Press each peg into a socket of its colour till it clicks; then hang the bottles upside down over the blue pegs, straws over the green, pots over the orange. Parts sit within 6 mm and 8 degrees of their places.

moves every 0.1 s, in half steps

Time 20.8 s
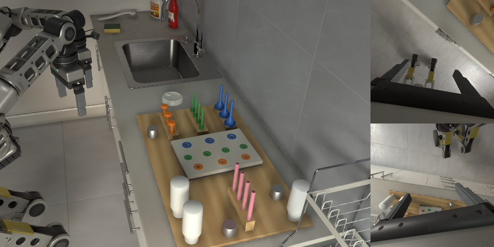C536 R426651485500600500437500577110e391626429 L412675561500600500563500423110e347633589

hold
R500496500 L500496500
R500486500e500486500 L500486500e500486500
R500474500e500472500 L500474500e500472500
R500462500e500462500 L500462500e500462500
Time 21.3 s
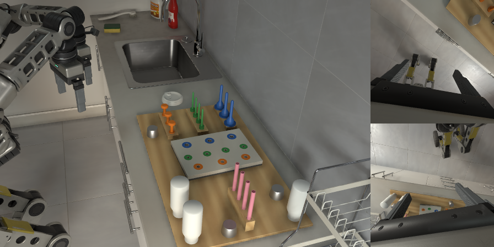C536 R426647485500600500437500577110e391623429 L412671561500600500563500423110e347630588

R500452500e499458503 L500452500e501458497
R500448500e500454504 L500448500e500456496
R500454500e501456502 L500454500e501458497
R500460500e500458500 L500460500e500460500
R500460500e500460500 L500460500e500460500
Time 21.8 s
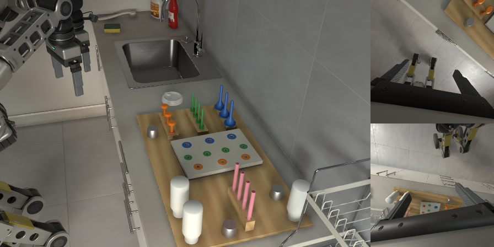C536 R426634485500600500437500577110e391611430 L412658561500600500563500423110e347619588

R500462500e499460498 L500462500e501460502
R500460500e500458500 L500458500e500458500
R500460500e502458499 L500458500e500458500
R500458500e502458499 L500458500e500458500
R500458500e500458500 L500460500e501458502
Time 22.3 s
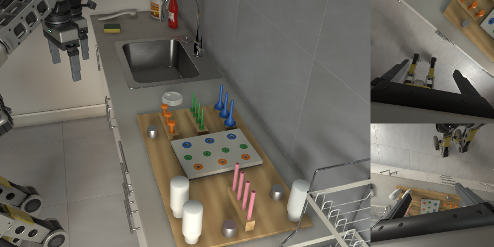C536 R426623485500600500437500577110e391600429 L412647561500600500563500423110e347607588

R500458500e500458500 L500458500e500458500
R500458500e500458500 L500458500e500458500
R500464500e501460497 L500464500e499460503
R500478500e502468495 L500478500e500466504
R500492500 L500492500
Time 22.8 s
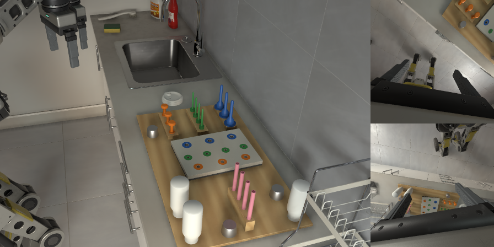C536 R425615485500600500437500577110e391590429 L412638561500600500563500423110e347597588

hold
hold
hold
hold
B500500499
B500500493
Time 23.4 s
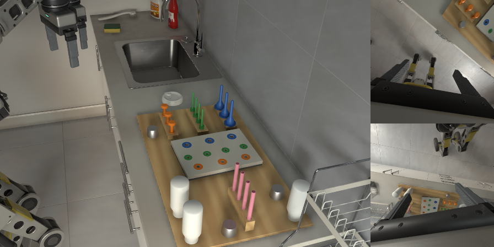C536 R425615485500600500437500578110e391589429 L412638561500600500563500422110e347596588

B500500482
B500500468
B500500455
L501500497 B500500444
R499500498 B500500435
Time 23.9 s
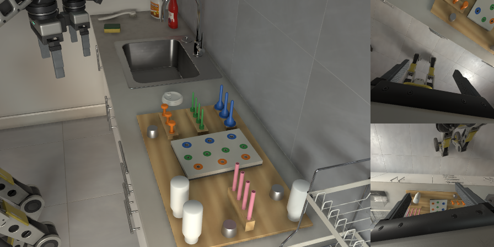C536 R421615470500600500450500586110e380589421 L420638547500600500550500414110e358596585

B500500429
R499498498 B500500426
R499498498 B500500425
B500500426
B500500429
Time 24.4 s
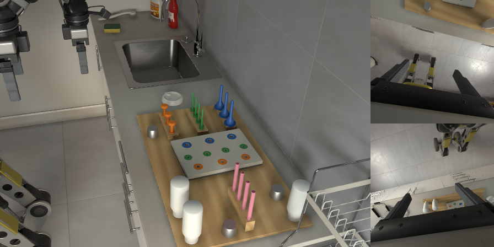C536 R407614445500600500475500597110e354590410 L427638520500600500525500403110e378596574

B500500436
B500500445
R501500502 B500500455
B500500467
B500500480
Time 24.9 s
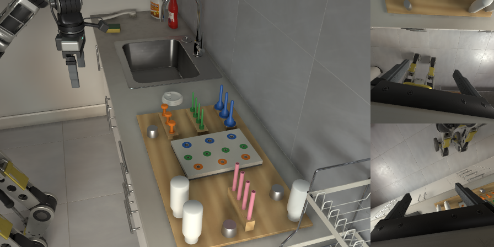C536 R395614433500600500492500600110e335590406 L428638503500600500508500400110e390596562

R501500502 L501500502 B502500493
L502500504 B511500500
R503500503 B525500501
B540500500
B551500500
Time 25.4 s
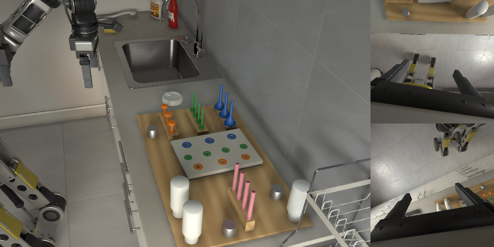C536 R407614433500600500493500600110e344589407 L440638503500600500507500400110e400596563

B557500500
L500500500 B557500499
B551500499
B541500500
B527500500
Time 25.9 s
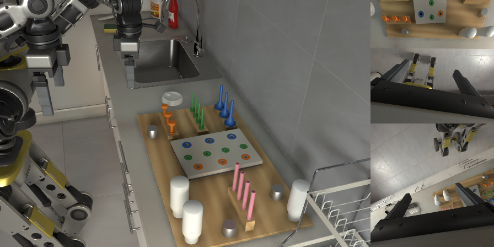C536 R434615435500600500493500600110e372589409 L468639505500600500507500400110e428596565

B512500500
B501500505
B498500515
B499500526
B500500537
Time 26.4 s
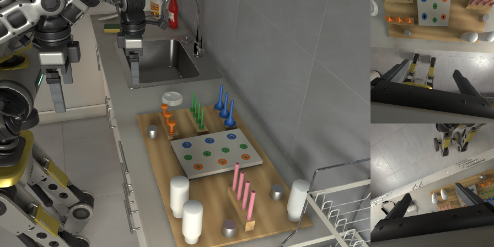C536 R439614439500600500488500599110e379589409 L468638510500600500512500401110e429596567

L502500504 B501500547
B501500556
R501500502 B500500564
B500500570
B500500575
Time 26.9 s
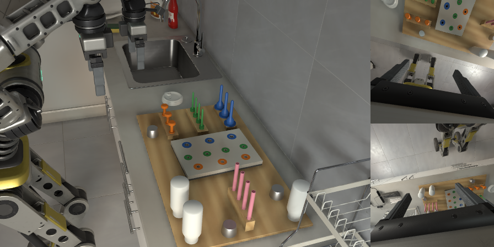C536 R452615455500600500468500595110e400589414 L466638531500600500532500405110e415596580

B500500578
R501500502 B500500579
B500500579
B500500577
B500500573
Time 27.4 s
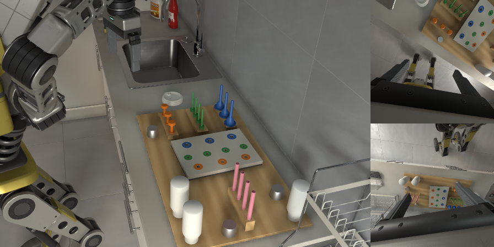C536 R465615485500600500439500580110e427589428 L454638561500600500561500421110e392596590

L500500500 B500500567
B500500561
B500500553
R499500498 B500500543
R501500497 B500500533
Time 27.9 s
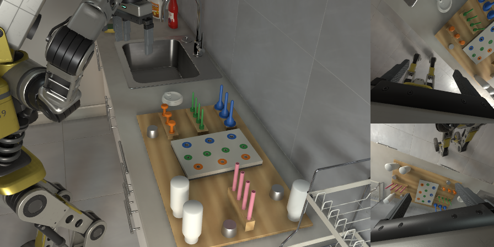C536 R468614505500600500425500566110e443589443 L442638578500600500575500434110e374596594

R501500497 L501500497 B500500522
B500500510
R499500498
L502500499
hold
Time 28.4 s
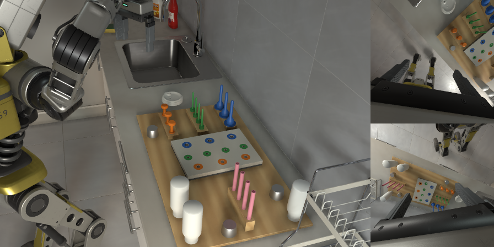C536 R468614507500600500423500564110e446589446 L441638579500600500577500436110e371596594

hold
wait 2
R504502498500504500500
R510504493502512499500
R516506488504520498500
R522510485506526499500e507516481
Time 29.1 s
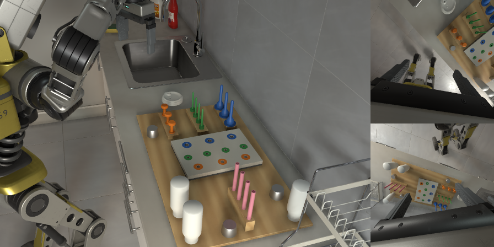C536 R470615506500600501427500568110e445590444 L441638580500600500577500436110e371596594

R526514484506532499500e512522479
R530516479508538498500e511524477
R536520477509544500500e510528473
R539526475510550502500e512532473
R543530474510554502500e513536472
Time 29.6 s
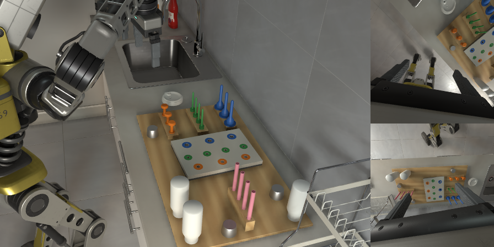C536 R479620500502600509459493591110e449597438 L441638580500600500577500436110e371596594

R544536475511558504500e515540471
R545542477511562506500e518544472
R545546479511564506500e521550473
R547552483512566508500e524552476
R546556490511568510500e526554479
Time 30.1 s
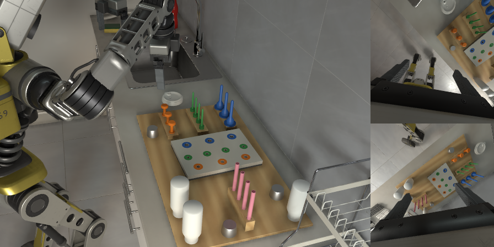C536 R490631494504598517510483598110e454610430 L441638580500600500577500436110e371596594

R544560495511568510500e528556485
R541564503512568512500e530560488
R536566512510568513500e531558495
R534566522510566513500e534558502
R532564531510564513500e536558507
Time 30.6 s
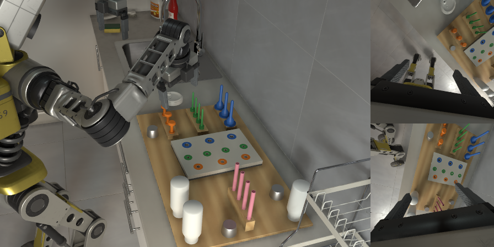C536 R502649496507597525572478566110e462626427 L441638580500600500577500436110e371596594

R527560538510562513500e537554514
R522558547510560513500e538552520
R516552554509556511500e534544522
R512548560511554510500e534540526 L500500500
R508542565511550510500e537538533
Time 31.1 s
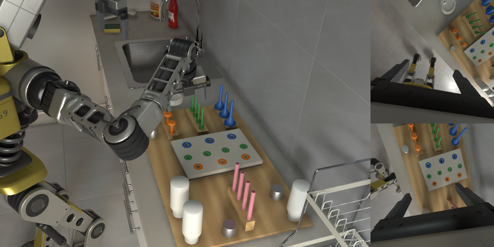C536 R508665509511595529597484517110e472639433 L441638580500600500577500436110e371596594

R504534566512546508500e536532536
R499528569511544506500
R496524568511542506500
R493520567513538505500e527518540
R491514566512534503500e524510537 Le501500502
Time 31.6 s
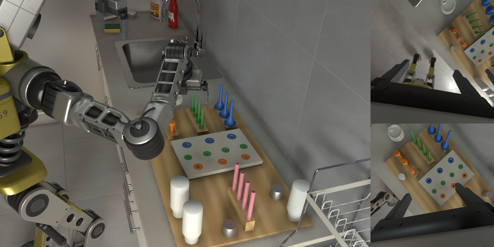C536 R508672528518592534597490476110e481647443 L441638579500600500577500436110e371596594

R488510560512530503500e523506536
R487504557512526503500e520506535
R486504551512524503500e518502534
R486502546512520501500e516498530
R488500541512518501500e514498525
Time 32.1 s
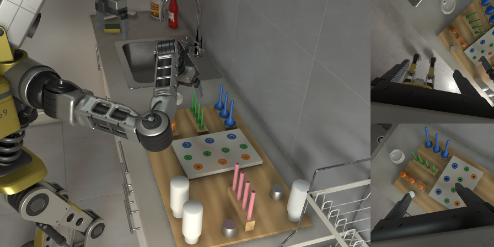C536 R504674543525589539588496453110e486647453 L441638579500600500577500436110e372596594

R489498534509514500500e512498521
R490498527507512501500e510498517
R492498521505508502500e509498514
R495500513504506500500e505498511
R497500508e502500504
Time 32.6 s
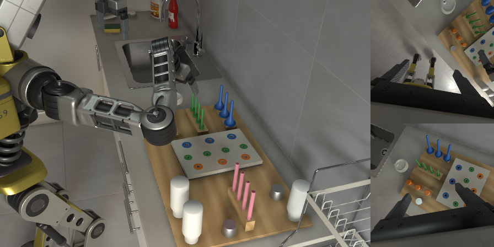C536 R502673549528586542583500444110e488647457 L441638579500600500577500436110e372596594

Re502500504
hold
hold
R500500500500500500460
R500500500500500500460
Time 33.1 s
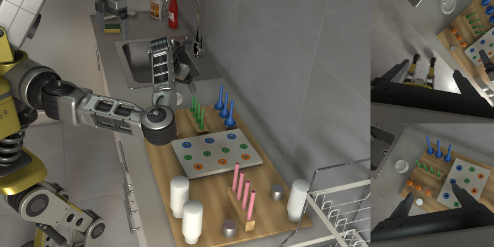C536 R502673550529586542583500443080e488647458 L441638579500600500577500436110e372596594

R500500500500500500460
R500500500500500500477
hold
hold
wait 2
R486506498
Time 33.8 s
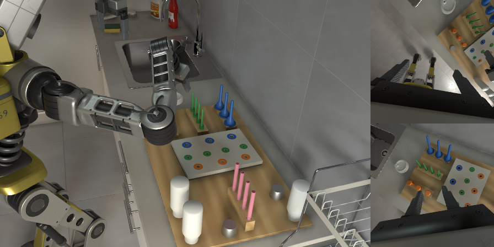C536 R502673550529586542582500443047e488647458 L441638579500600500577500436110e372596594

R471516500
R465546519495494503500
R465574543491490504500
R469588556492488506500
R471588557494490505500
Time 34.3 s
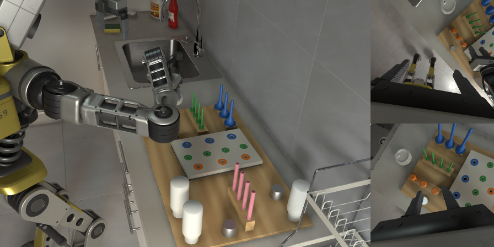C536 R493690559523589539586500449047e490651465 L441638580500600500577500436110e372596594

R473588556493490503500e511524561
R476586553493490503500
R483568539
R488550521498498501500
R495526509
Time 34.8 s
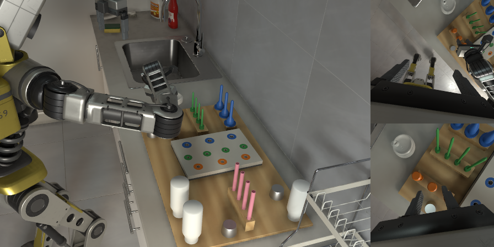C536 R488708569519591536589500454047e492658478 L441638579500600500577500436110e372597594

hold
R500500500
hold
R500502500
R503514505
R504528509
R506540513
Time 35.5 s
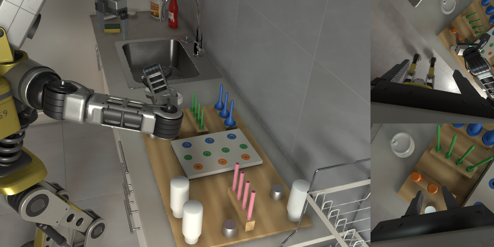C536 R488711570519591536589500454047e492660480 L441638579500600500577500436110e372597594

R508544512
R508542512
R505534511
R503520505
R501506502
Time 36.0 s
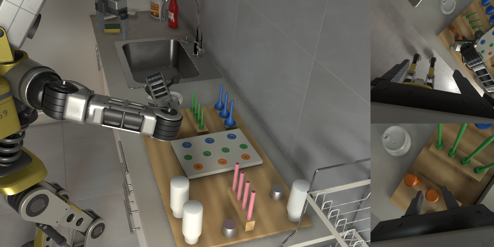C536 R490721573519591536589500454047e491664482 L441638579500600500577500436110e372597594

hold
R500500500501498502491
hold
R500500500500500500500
hold
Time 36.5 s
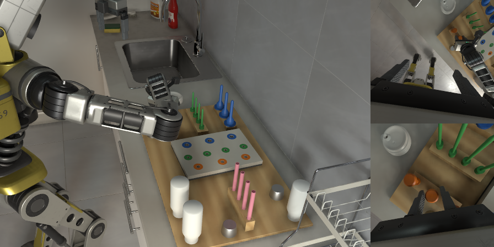C536 R490721573518591537589500455038e491664482 L441638579500600500577500436110e372597594

hold
hold
R500500500500500500462
hold
hold
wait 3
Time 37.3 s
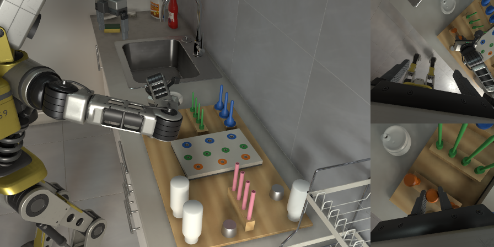C536 R490721573518591536589500455029e491664482 L441638579500600500577500436110e372597594

R500480500
R502458499
R510440493
R524434485
R550444466500506500500
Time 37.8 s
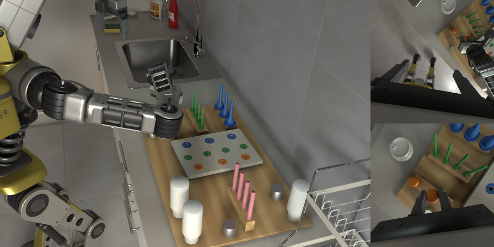C536 R492710572518591536589500455029e492659480 L441638579500600500577500436110e372597594

R573460449500514500500
R585478441500516500500
R589492439500516500500
R589500439500516500500
R589500439500514500500e491484458
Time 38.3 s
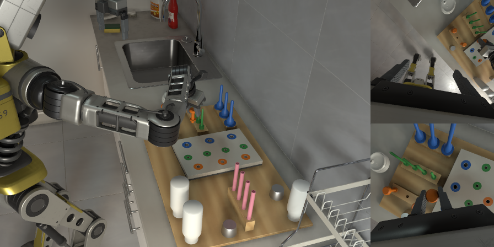C536 R516704554523591534581501442029e490655466 L441638579500600500577500436110e372597594

R589500439499514498500
R591498438499514498500
R589500439500514500500
R589502439500514500500
R589502439500516500500
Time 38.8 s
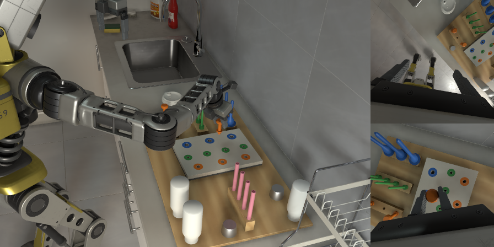C536 R540704538527591530573500432029e488653459 L441638579500600500577500436110e372596594

R589504439500516500500
R581510443499516498500
R574516450499516498500
R559524460499512498500
R542532472500508500500
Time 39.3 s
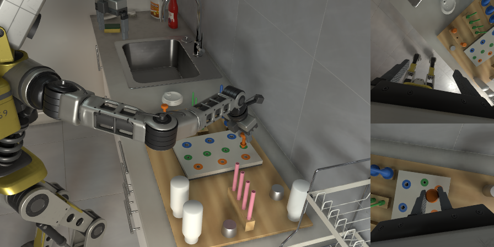C536 R559708525531591526564500423029e489654461 L441638579500600500577500436110e372596594

R524538485
R512538492499502498500
R503528497499502498500
R500512500
hold
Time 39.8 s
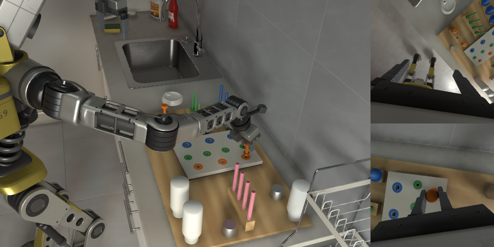C536 R562716522532591525562500422029e489657463 L441638579500600500577500436110e372596594

R500500500
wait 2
R499502498
R497504499
R497508499
R500512500
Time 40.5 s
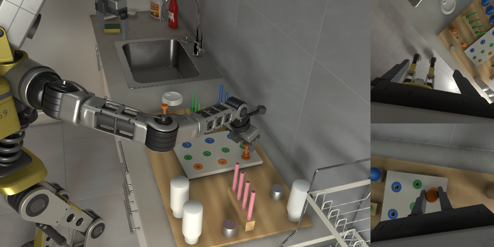C536 R562716522532591525562500422029e489657462 L441638579500600500577500436110e372596594

R500518500
R500524500
R500522500
hold
hold
R500528500
